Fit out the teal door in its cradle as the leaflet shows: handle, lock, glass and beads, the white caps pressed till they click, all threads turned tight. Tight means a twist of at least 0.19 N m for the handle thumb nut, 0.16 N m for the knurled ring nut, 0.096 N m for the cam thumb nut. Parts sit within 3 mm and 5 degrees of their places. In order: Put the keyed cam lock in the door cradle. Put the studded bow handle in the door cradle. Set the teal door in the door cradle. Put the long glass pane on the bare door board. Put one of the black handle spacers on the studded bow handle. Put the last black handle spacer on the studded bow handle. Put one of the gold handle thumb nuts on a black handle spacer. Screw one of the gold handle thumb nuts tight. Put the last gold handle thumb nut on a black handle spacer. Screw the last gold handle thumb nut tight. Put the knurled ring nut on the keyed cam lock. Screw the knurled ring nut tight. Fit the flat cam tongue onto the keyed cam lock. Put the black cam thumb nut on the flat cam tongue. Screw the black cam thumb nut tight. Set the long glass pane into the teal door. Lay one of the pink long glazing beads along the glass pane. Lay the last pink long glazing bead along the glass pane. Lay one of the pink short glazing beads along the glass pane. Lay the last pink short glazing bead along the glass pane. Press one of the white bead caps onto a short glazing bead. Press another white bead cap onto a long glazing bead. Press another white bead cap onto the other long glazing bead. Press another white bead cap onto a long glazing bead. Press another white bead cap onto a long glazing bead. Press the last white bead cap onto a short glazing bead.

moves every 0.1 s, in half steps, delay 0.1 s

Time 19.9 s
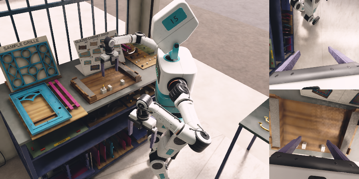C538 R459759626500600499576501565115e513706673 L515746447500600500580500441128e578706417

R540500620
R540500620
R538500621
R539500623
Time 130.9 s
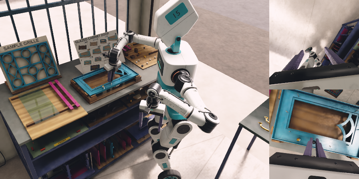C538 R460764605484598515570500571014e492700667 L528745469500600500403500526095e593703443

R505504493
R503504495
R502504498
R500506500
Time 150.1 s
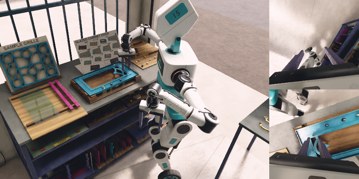C538 R490759642499600499402499479038e528701707 L528745469500600500403500526095e593703443

R551502614502536498500
R551500614502536498500
R551500614502534500500e633502512
R551500614502534500500e626504499
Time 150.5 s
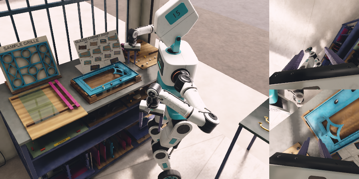C538 R501759667500600499400500506038e558701716 L528745469500600500403500526095e593703443

R551500614502534500500e614506489
R551502614502534498500e601504484
R551502614502536498500e585506477
R549500613502536500500e573502477
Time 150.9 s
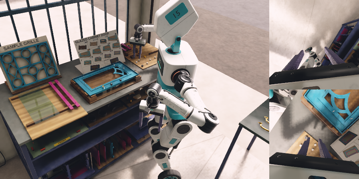C538 R512759692500600499405500532038e584702714 L528745469500600500403500526095e593703443

R549500613502534500500e560500476
R549514611502536500500e547500480
R547534605502538500500e535502483 Le498504502
R540552590502534500500e524504487
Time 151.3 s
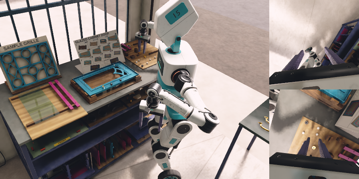C538 R523760716500600499417500556038e598702709 L528745469500600500403500526095e593703443

R528564568502528500500e511502494
R517564544502520500500e505506497 Le502498500
R509550523502512500500e500506500
R504528509e498502500
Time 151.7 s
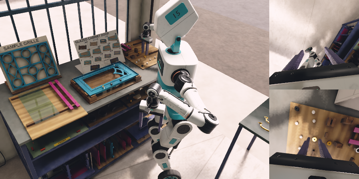C538 R530773732500600499431501572038e601704707 L528745469500600500403500526095e593704443

R500510502e500502500
hold
hold
R500500500
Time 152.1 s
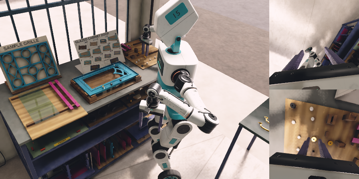C538 R530776733500600500433500574038e601704707 L528745469500600500403500526095e593704443

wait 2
R500510500
R500520498500498500500
R500522498
R500516500
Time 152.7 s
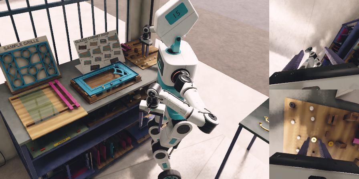C538 R531779733500600500432500574038e601704707 L528745469500600500403500526095e593704443

R500508500
hold
R500500500
R500500500500500500462
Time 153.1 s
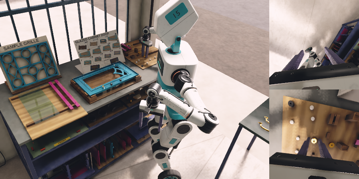C538 R530781733500600500432500573038e601704707 L528745469500600500403500526095e593704443

hold
hold
hold
hold
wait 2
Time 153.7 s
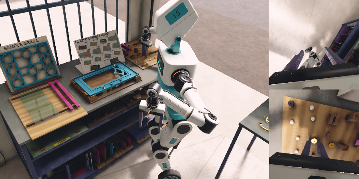C538 R530781733500600500432500573024e601704707 L528745469500600500403500526095e593704443

hold
R497474495500492500500
R493446487500478500500
R486422470500458500500e498492502
R476410454500440500500e489496506 Le502496500
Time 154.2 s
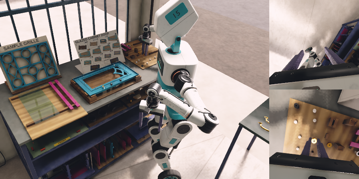C538 R529773731500600500424500565024e601703707 L528745469500600500403500526095e593704443

R464422430500426498500e478500513
R451444410500418498500
R442470395500418500500 L500502500
R441490387498422500500
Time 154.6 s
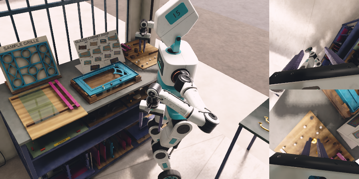C538 R521758714500600501401500514024e596702709 L528745469500600500403500526095e593703443

R440500385498424498500
R440500385498424500500e409500524
R440500385498424500500e400504520
R440500385498424500500
